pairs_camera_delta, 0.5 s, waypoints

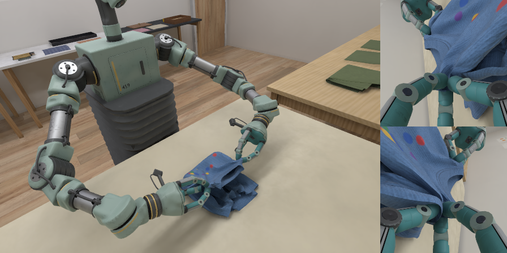R 43 181 613, 85 -13 51, 46 -30 -84, 3, tips 0 -14 145, 7 0 147, -7 0 147. L 173 104 699, -53 72 -45, -39 26 88, 3, tips 0 14 144, 8 3 147, -6 0 148. Base. Camera 601, -8 -80 -59

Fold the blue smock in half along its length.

R: position x=+7 y=+11 z=-1 rotation rx=+5.6 ry=+0.3 rz=+3.4 grip=+21 thumb thumb_x=+0 thumb_y=+19 thumb_z=-11 index index_x=-31 index_y=-14 index_z=-26 middle middle_x=+31 middle_y=-14 middle_z=-25 | L: position x=+7 y=+10 z=+0 rotation rx=+2.9 ry=-5.6 rz=+2.6 grip=+19 thumb thumb_x=+0 thumb_y=-15 thumb_z=-8 index index_x=-32 index_y=+11 index_z=-25 middle middle_x=+30 middle_y=+14 middle_z=-25 | base forward=+0 left=+0 turn_left=+0.0
